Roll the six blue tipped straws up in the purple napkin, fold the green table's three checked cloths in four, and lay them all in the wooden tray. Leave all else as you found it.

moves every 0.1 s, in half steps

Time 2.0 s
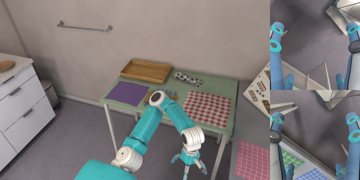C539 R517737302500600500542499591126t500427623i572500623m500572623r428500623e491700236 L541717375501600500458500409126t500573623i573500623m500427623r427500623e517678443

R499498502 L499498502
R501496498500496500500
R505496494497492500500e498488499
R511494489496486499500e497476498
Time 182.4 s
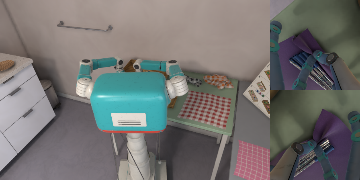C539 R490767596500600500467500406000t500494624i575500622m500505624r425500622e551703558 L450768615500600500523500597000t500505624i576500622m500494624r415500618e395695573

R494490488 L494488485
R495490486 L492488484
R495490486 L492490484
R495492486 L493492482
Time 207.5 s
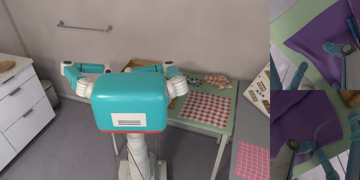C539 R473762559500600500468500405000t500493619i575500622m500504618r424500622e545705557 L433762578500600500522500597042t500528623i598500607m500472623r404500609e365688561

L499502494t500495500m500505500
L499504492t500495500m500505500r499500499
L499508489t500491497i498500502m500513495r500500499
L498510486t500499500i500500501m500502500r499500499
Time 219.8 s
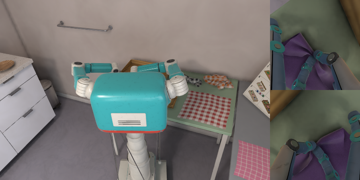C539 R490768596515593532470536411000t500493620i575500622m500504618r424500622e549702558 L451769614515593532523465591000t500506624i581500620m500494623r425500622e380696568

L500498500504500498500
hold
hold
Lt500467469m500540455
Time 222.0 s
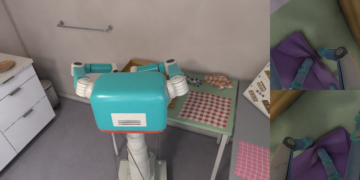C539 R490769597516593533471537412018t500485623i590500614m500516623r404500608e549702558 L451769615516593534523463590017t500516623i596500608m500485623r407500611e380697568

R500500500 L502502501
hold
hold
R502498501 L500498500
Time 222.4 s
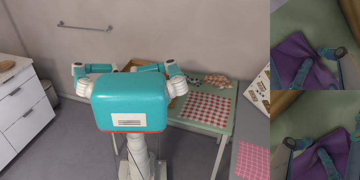C539 R490769597516593533471537412018t500485623i590500614m500516623r404500608e549702558 L452770615516593534523463590017t500516623i596500608m500485623r407500611e380697568

R504498505 L504498505
R505498509 L505498509
R506498512 L506498512
R506498512502500501500 L506498512
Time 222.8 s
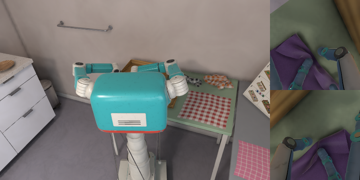C539 R491769599516593533471537412018t500485623i590500614m500516623r404500608e549702558 L452770617516593534523463590017t500516623i596500608m500485623r407500611e382698569

R507500511 L504498511
R507500511 L505498509
R504498511 L507498511
R504498511 L507498511
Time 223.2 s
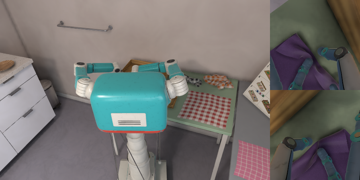C539 R493770602516593534470537412017t500485623i590500614m500515623r404500608e550702558 L454770620516593534523463590017t500516623i596500608m500485623r407500611e384698569

R504498511 L506498512
R507498511 L504498511
R506498512 L504498511m500499500
R506498512 L507498511
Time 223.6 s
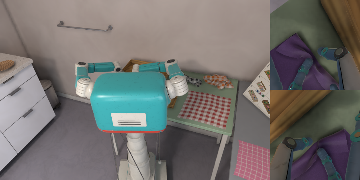C539 R494770605516593534470537412017t500485623i590500614m500515623r404500608e550702558 L455770623516593534523463590017t500516623i596500608m500485623r407500611e387698570

R505498509 L506498512
R507498511m500501501 L504498511
R506498512 L504498511
R504498508 L505498509m500499501
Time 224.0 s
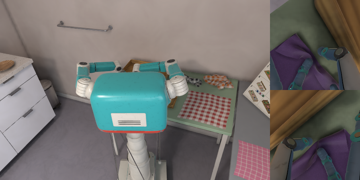C539 R495770607516593534470537412016t500485623i590500614m500515623r404500608e550702558 L456770625516593534523463590017t500516623i596500608m500485623r407500611e389699571

hold
R500498500
Rm500502501
Lm500498501
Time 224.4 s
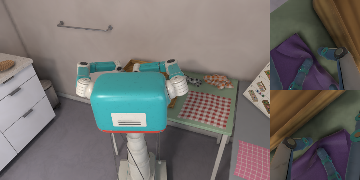C539 R495770608516593534470537412016t500485623i590500614m500514623r404500608e550702558 L457770626516593534523463590017t500516623i596500608m500485623r407500611e390699571

hold
R500494500 L498494499
R500484497m500503501 L500486497
R499472494m500502501 L498474496
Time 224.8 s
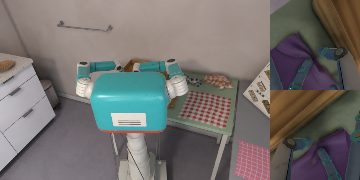C539 R495768607516593534470537412018t500485623i590500614m500516624r404500608e550701558 L456769626516593534523463590018t500516623i596500608m500484624r407500611e389698571

R499464492496504502500m500500499 L498466493497500500500m500500499
R497466488492508504500m500499499 L496466492493496502500
R498476483488514509500 L494474488489492504500
R498482480487516510500 L491480485486490505500
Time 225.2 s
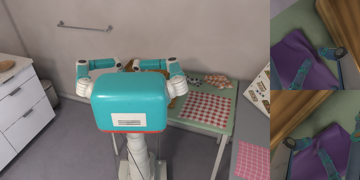C539 R495762605514595528464531412018t500485623i590500614m500516623r404500608e552698559 L455764624513595530520468593018t500516623i596500608m500484623r407500611e389695571

R497484478484518511500 L489482484485490503500
R497484478484518511500 L489484484484490505500
R499484479484518511500 L489484484484490505500
R499486479484518511500 L491484483484488505500
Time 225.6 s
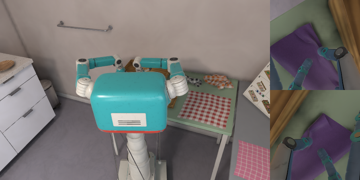C539 R494759600509598515450518415018t500485623i590500614m500516623r404500608e553699558 L453761621508598519514480597018t500516623i596500608m500484623r407500611e389692572

R497484478484518511500 L489482481484488505500
R497484478484518511500 L491484483484490505500
R498486480487518510500 L489484484485490506500
R496488482488520509500 L489486484486488505500
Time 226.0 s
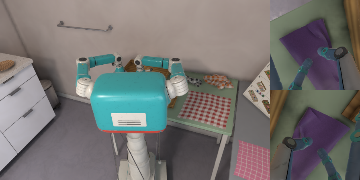C539 R493757596502600503438504422018t500485623i590500614m500516623r404500608e556700558 L450758617502600507506493600018t500516623i596500608m500484623r407500611e391691572

R495492484494522505500 L491486485488486503500
R495496486499524502500 L491488485490484503500
R497498488500526500500 L494494485493484502500
R496498489500526500500 L494496485497482500500
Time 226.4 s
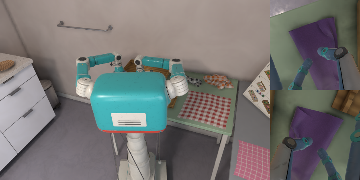C539 R492756593500600500423500436018t500485623i590500614m500516623r404500608e556701558 L448756614500600500493500600018t500516623i596500608m500484623r407500611e390690572

R496496489500526500500 L493498487500480500500
R494496488500526500500 L494498488500480500500
R496498489500526500500 L495498486500480500500
R496498489500524500500 L495496486500480500500
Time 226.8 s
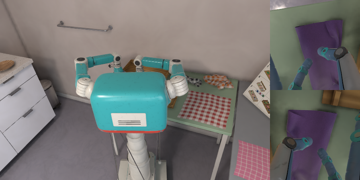C539 R491756591500600500412500453018t500485623i590500614m500516623r404500608e556702557 L447756611500600500477500597018t500516623i596500608m500484623r407500611e388690571

R496498489500522500500 L494496488500482500500
R496498489501520498500 L496498489500484500500
R498496493501514498500 L497498490500488500500
R498496496500510500500 L498496493500492500500
